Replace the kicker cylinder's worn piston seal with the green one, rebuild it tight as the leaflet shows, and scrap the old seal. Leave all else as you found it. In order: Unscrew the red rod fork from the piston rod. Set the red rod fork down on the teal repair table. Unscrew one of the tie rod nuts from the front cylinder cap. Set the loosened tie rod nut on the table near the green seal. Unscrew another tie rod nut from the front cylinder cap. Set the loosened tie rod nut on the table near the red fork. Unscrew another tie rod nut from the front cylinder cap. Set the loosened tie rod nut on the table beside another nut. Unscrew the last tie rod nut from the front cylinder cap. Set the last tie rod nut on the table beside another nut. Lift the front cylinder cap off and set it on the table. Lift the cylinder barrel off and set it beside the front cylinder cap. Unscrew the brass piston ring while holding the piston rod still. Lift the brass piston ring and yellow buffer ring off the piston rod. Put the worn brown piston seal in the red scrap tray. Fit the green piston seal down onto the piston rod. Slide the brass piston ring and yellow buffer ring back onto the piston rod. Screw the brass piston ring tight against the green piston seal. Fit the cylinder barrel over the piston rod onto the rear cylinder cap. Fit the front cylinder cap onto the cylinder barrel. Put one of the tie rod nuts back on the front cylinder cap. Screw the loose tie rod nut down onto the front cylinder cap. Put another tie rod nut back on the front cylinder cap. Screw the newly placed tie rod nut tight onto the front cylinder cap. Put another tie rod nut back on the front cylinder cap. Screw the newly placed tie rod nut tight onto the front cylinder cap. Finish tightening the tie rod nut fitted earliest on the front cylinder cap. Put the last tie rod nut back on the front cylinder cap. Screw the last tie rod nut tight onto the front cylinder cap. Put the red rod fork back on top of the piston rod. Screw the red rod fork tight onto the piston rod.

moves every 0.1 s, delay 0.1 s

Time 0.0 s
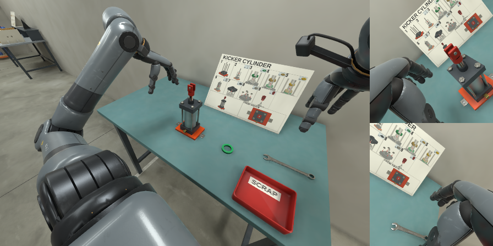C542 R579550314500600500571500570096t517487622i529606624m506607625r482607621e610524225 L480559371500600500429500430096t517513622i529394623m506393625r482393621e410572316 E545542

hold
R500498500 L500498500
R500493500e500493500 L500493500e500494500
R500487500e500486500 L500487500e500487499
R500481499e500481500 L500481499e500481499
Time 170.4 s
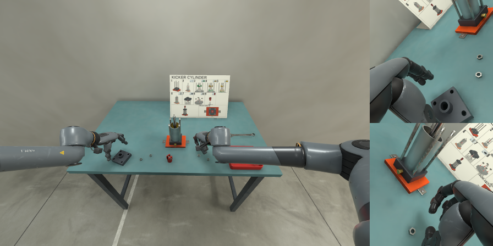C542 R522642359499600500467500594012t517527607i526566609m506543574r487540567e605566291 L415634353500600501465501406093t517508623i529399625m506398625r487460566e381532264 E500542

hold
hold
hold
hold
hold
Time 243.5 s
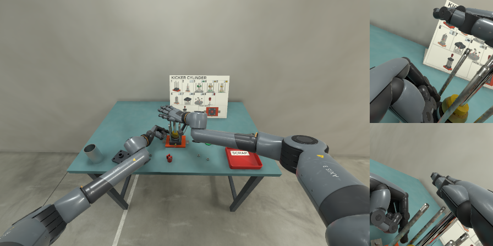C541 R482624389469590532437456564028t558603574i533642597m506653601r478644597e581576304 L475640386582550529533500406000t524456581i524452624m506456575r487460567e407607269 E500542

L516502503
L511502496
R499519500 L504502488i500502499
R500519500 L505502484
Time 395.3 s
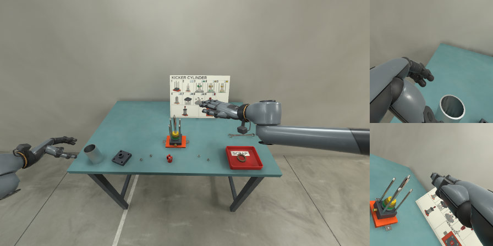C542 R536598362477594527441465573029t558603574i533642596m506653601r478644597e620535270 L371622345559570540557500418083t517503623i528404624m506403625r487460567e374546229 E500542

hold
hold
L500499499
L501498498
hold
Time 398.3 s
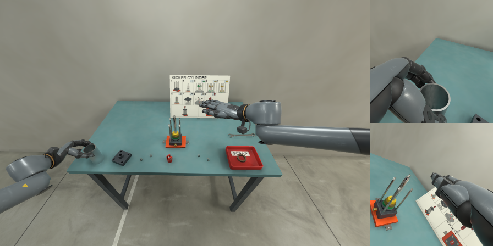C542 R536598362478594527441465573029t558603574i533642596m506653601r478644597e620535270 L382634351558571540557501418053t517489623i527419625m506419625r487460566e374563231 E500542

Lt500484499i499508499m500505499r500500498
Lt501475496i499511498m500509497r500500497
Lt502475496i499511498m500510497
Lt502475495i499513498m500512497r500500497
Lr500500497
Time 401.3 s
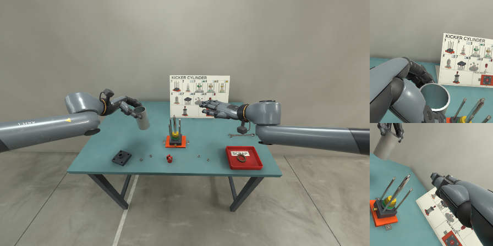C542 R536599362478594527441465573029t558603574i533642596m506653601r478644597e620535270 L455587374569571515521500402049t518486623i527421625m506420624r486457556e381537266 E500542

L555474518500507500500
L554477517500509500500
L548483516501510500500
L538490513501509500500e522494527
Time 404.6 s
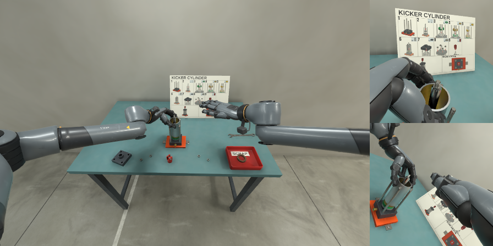C542 R536599362478594527441465573029t558603574i533642596m506653601r478644597e620535270 L487617383569572500499500400049t517486623i526421625m506420624r486457556e398559292 E500542

L499504500
L497503499501500500500
L498503498
L500502498
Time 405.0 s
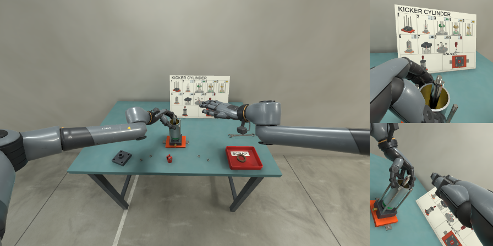C542 R536599362478594527441465573029t558603574i533642596m506653601r478644597e620535270 L486618383569572500499500400049t517486623i526421625m506420624r486457556e397560292 E500542

L502501499
L503503501
L501503502
L499504502
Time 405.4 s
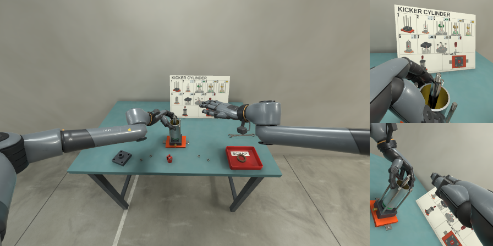C542 R536599362478594527441465573029t558603574i533642596m506653601r478644597e620535270 L487619384570572500499501400049t517486623i527421625m506420624r486457556e398561292 E500542

L498505501
L497505499
L498506498
L500507497
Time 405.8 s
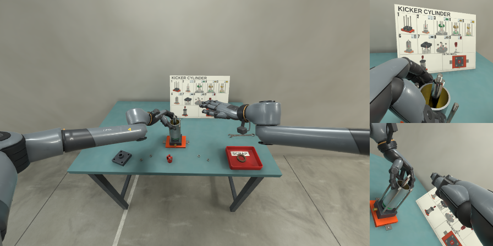C541 R536599362478594527441465573029t558603574i533642596m506653601r478644597e620535271 L486619384570572500499501400049t518486623i527420625m506420624r486457556e397561292 E500542

L501507498
L500507500
hold
hold
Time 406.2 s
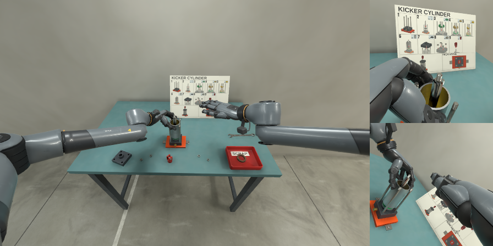C541 R536599362478594527441465573029t558603574i533642596m506653601r478644597e620535271 L487619384570572500499501400049t519485623i527420625m506420624r486457556e398562292 E500542

hold
L500500501
L500496502
L499496501
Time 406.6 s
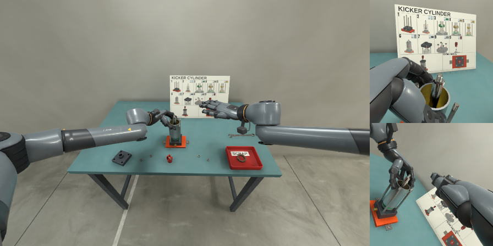C542 R536599362478594527441465573029t558603574i533642596m506653601r478644597e620535270 L487619384569572500499500400049t518486623i527420625m506420624r486457556e398561292 E500542

L498498499
L499499497
L501501497
L502502499
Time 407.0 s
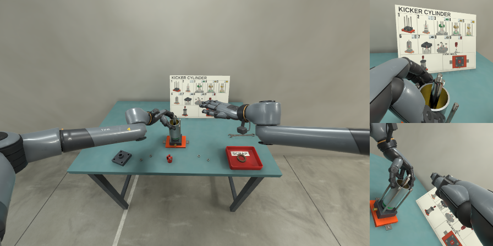C542 R536599362478594527441465573029t558603574i533642596m506653601r478644597e620535270 L486619383569572500499501400049t516485623i527420625m506420624r486457556e397561291 E500542

L503503501
L502502503
L499502503
L497501501
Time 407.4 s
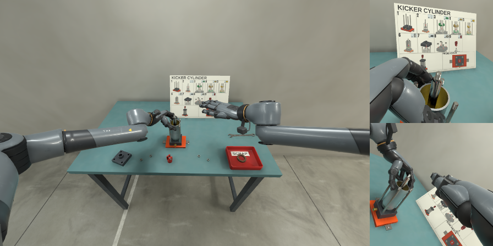C542 R536599362478594527441465573029t558603574i533642596m506653601r478644597e620535270 L487620384569572500499500400049t517485623i527420625m506420624r486457556e398562292 E500542

L496502499
L498503498
L501502497
L502501499
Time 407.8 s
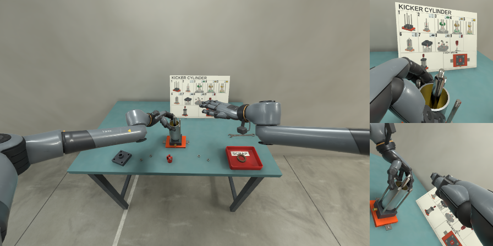C542 R536599362478594527441465573029t558603574i533642596m506653601r478644597e620535270 L486621383569572500499501400049t516485623i527420625m506420624r486457556e398563291 E500542

L502500501
hold
hold
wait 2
L500502502
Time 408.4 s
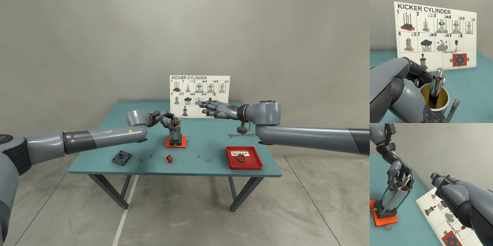C542 R536599362478594527441465573029t558603574i533642596m506653601r478644597e620535270 L487621383569572500499501400049t516485623i527421625m506420624r486457556e398563292 E500542

L500505502
L498505501
L497504499
L498503498
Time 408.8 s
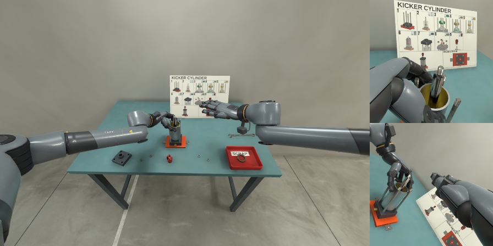C542 R536599362478594527441465573029t558603574i533642596m506653601r478644597e620535270 L486623384569572500499500400049t517485623i527420625m506420624r486457556e398564292 E500542

L501503498
L503502499
L503503500
L501504502
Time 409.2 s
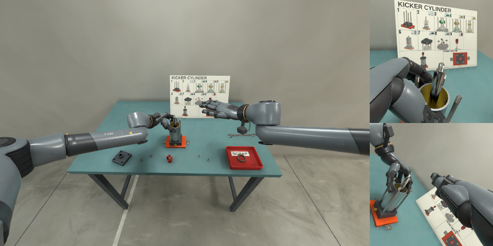C542 R536599362478594527441465573029t558603574i533642596m506653601r478644597e620535270 L487623383569572500499501400049t517485623i527420625m506420624r486457556e398565292 E500542

L499505503
L498502501
L497502499
L499503498
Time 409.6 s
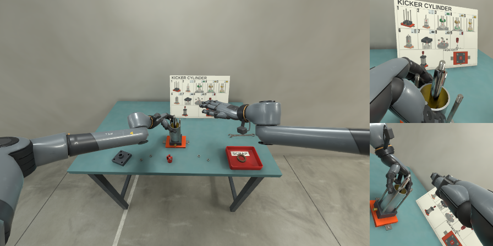C542 R536599362478594527441465573029t558603574i533642596m506653601r478644597e620535270 L486625384569572500499501400049t517486623i527421625m506420624r486457556e399566292 E500542

L500504498
L501504499
L501504500
L500504501
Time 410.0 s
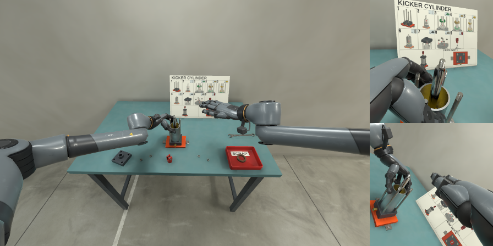C541 R536599362478594527441465573029t558603574i533642596m506653601r478644597e620535270 L487625384570572500499501400049t517486623i527421625m506420624r486457556e398566292 E500542

hold
hold
L500503500t501481497i499510499m500509498
L500502500t500494500i500503500m500503500
Lt500501500i500499500m500499500
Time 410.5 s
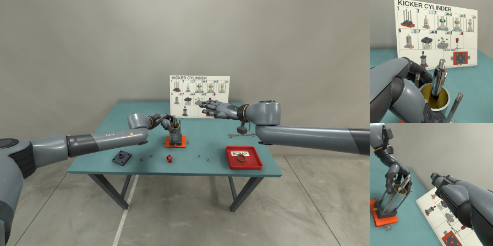C542 R536599362478594527441465573029t558603574i533642596m506653601r478644597e620535270 L487625384570572500499501400050t517487623i527421625m506420624r486457556e399566292 E500542

L499500500t500501500
L496496500t500501500i500498500m500498500
L491491500t500501500i500498500m500498500
L483483500t500506500i501494500m500494500r500501502
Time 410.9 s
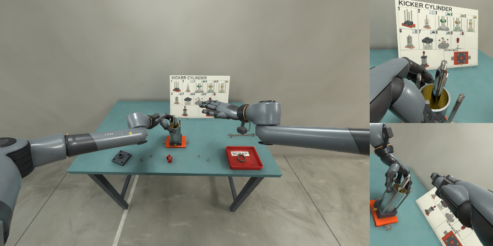C542 R536599362478594527441465573029t558603574i533642596m506653601r478644597e620535270 L485623383569572500499501400054t517489623i527418625m506418624r486457556e397564291 E500542

L476478500t500511500i501489500m500489500r500501505
Re500501500 L469478497500501502500t500514500i501486500m500485500r500501505e491453495
L464483493500503505500t500515500i501487501m500484500r500501505e494448494
L457496485502505511500m500490500r500501505e494452489
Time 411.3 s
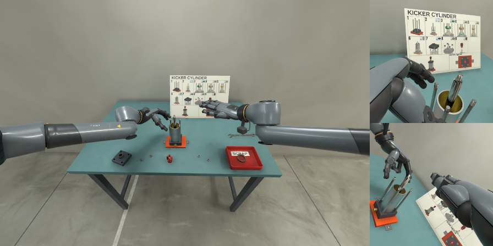C542 R536599362478594527441465573029t558603574i533642596m506653601r478644597e620535270 L472615382567574499497501400085t517504624i528403625m506402625r487458561e393547288 E500542

L453511477503507517500i500496500m500496500r500501505e493462485
L450518473503508519500e493470483
L450519473503509519500e493476483
L451520472503509520500e491484481
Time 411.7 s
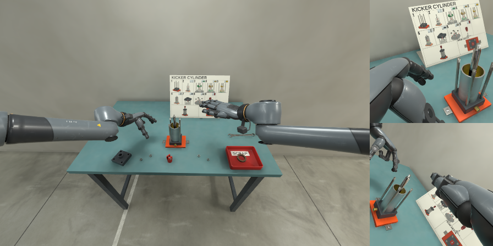C542 R536598362478594527441465573029t558603574i533642596m506653601r478644597e620535270 L450621372545589497486504401094t517508623i529399625m506398625r487459566e390534281 E500542

L452520472503509520500e489491479
L453520473503509520500e486500476
L454520473503509519500e484506473
L459518476503507516500e487508477
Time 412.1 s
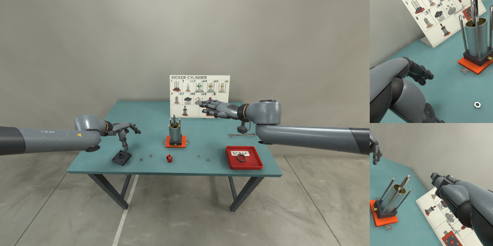C542 R536598362477594527441465573029t558603574i533642596m506653601r478644597e620535270 L428630360517599498472503404094t517509623i529399625m506398625r487459566e383533270 E500542

L466514481502506514500e490505480
L476511486501505510500e494503487
L484507491501503507500e496502491
L491504495
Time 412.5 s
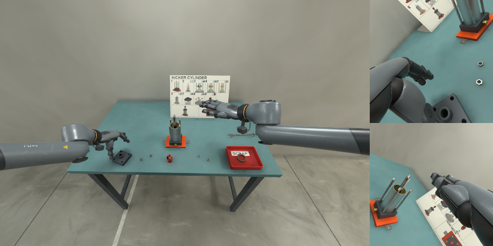C542 R536598362478594527441465573029t558603574i533642596m506653601r478644597e620535270 L416635354501600500465501406094t517509623i529399625m506398625r487459566e380535263 E500542

L497501498500500501500
hold
hold
hold
L500507500
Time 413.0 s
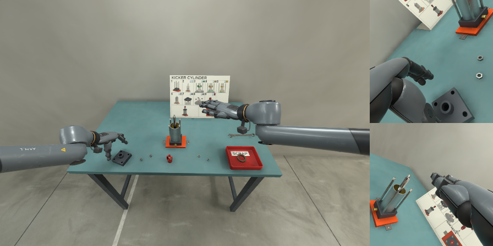C542 R536599362478594527441465573029t558603574i533642596m506653601r478644597e620535270 L415635353500600500465500406094t517509623i529399625m506398625r487459566e380535263 E500542

L500514500
L500522500
L500526500
L500527499
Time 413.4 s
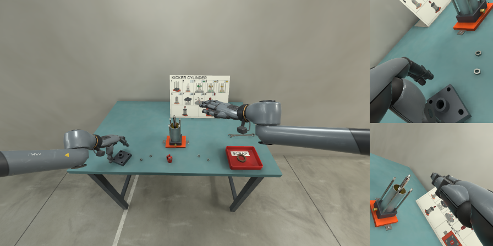C542 R536599362478594527441465573029t558603574i533642596m506653601r478644597e620535270 L415644353500600500465500406094t517509623i529399625m506398625r487459566e380541265 E500542

L501524500
L500519500
L500514499
L500508499
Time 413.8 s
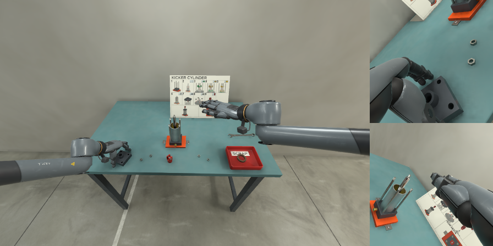C542 R536599362478594527441465573029t558603574i533642596m506653601r478644597e620535270 L415652353500600500465500406094t517509623i529399625m506398625r487459566e379549266 E500542

L500503500
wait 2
Lt500496501i500501500m500502500
Lt500493501i500503500m500505500
Lt500494500i500503499
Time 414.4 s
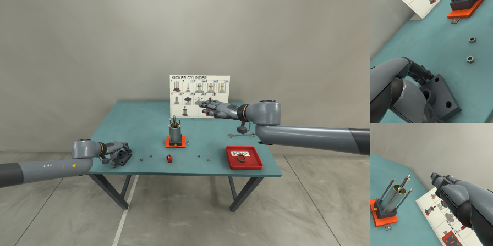C542 R536599362478594527441465573029t558603574i533642596m506653601r478644597e620535270 L415653354500600500465500406091t517507624i528400625m506399625r487459566e379550266 E500542

Li500503500m500505500
Lt500498500i500503500m500505500
Lt500496500i500505500m500505500
Lt500495500i500504500m500505500
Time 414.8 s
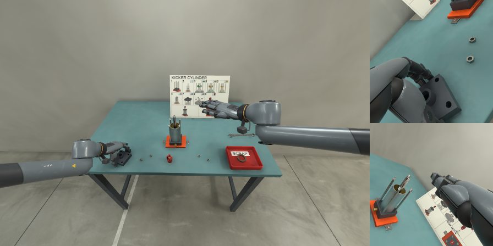C542 R536599362478594527441465573029t558603574i533642596m506653601r478644597e620535270 L415653353500600500465500406080t517501624i528404625m506406625r487459566e379550266 E500542

Li500503500m500505500
Lt499496500i500504500m500505500
Lt499496500m500499500
Lt500499500i500503500m500499500
Lt500497500i500501500m500502500
Lt500488500i500505500m500508499r500500498
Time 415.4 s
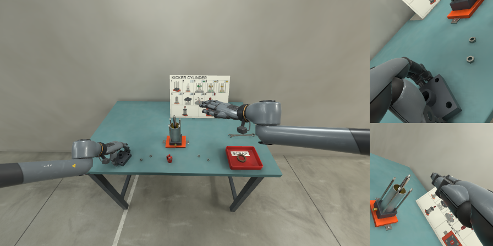C542 R536599362478594527441465573029t558603574i533642596m506653601r478644597e620535270 L415653353500600500465500406069t517495624i527410625m506410625r487459566e379550266 E500542

Lt501478499i499510500m500512499r500500497
Lt501476498i499511500m500512498
Lt501475498i499513500m500513499r500500497
Lr500500497
hold
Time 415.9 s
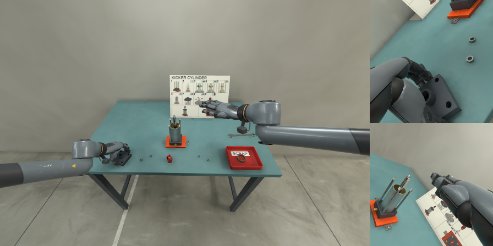C542 R536599362478594527441465573029t558603574i533642596m506653601r478644597e620535270 L415653353500600500465500406066t517494624i527411625m506411625r487459562e379550266 E500542

Lt502475498m500513498r500500497
hold
hold
L500499500r500499498
hold
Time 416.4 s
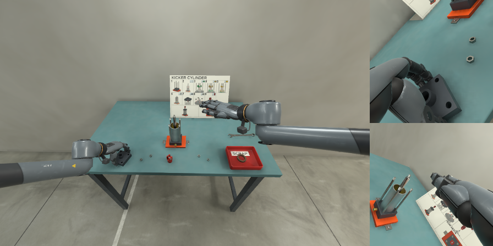C542 R536599362478594527441465573029t558603574i533642596m506653601r478644597e620535270 L415653353500600500465500406066t517494624i527411625m506411625r487459558e379550266 E500542

hold
L501490501r500499499
L505481503500499500500
L515473508500497500500
L526468511500495501500
